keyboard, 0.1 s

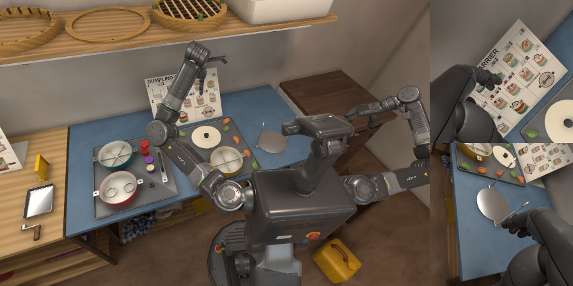R 706 717 706, 0 100 -1, -97 0 25, 96, tips 15 -12 123, 21 106 124, 4 106 125, -13 107 122, -28 104 102. L -35 584 798, 0 100 -1, 10 -1 -100, 96, tips 15 12 123, 23 -106 124, 6 -106 125, -10 -40 66, -21 -39 60. Base. Camera 985, 4 78 63, 100 -5 0

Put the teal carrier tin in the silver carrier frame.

R> a1 r1 s2 L> a1 s2
